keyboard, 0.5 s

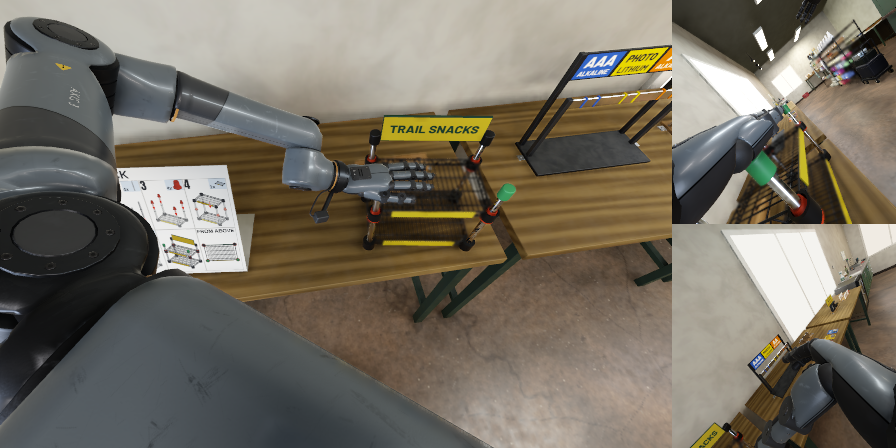R 583 259 95, -42 37 83, 89 -1 46, 96, tips 17 -13 122, 29 106 123, 6 107 125, -18 107 121. L 119 559 405, 46 88 9, -87 47 -12, 28, tips 57 -103 74, 33 -143 97, 6 -153 102, -22 -144 97. Base. Camera 781, 0 85 53, 100 0 0

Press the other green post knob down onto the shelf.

L> a10 r15 w1 l1
